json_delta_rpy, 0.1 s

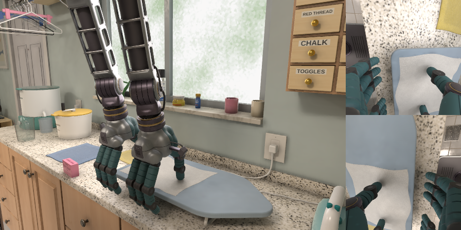R 603 -190 74, 23 1 -97, -97 1 -23, 143, tips 0 -88 232, 37 84 234, 0 84 234, -37 84 234. L 606 -5 75, 20 -1 -98, 98 0 20, 155, tips 0 94 232, 37 -90 234, 0 -90 234, -37 -90 235. Camera 33 -709 485, 75 63 -20, 65 -76 0

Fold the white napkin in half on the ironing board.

{"right": {"position": {"x": -3.7, "y": 4.3, "z": 0.4}, "grip": 0.69, "thumb": {"thumb_x": 0.0, "thumb_y": 1.2, "thumb_z": -0.6}}, "left": {"position": {"x": -3.1, "y": 4.8, "z": 0.1}, "grip": 0.76}}
